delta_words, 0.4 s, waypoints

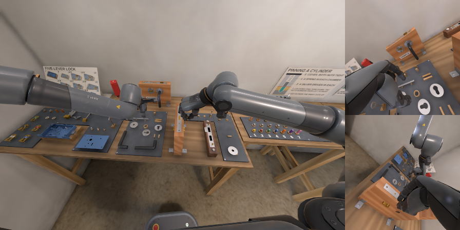R 72 388 372, 4 97 23, -99 0 16, 0, tips 17 39 124, 24 55 125, 6 56 125, -13 40 63. L -161 448 466, 0 100 0, 19 0 -98, 25, tips 17 -18 123, 26 -75 125, 6 -44 74, -13 -40 67. Base. Camera 612, 0 71 70, 100 0 0

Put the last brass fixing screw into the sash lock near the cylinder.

R left 37 near 45 ccw 5t500504499i500498500m500498500r500500500 L right 0 open 1t500500500i500500500m500500500r500500500 B500500500
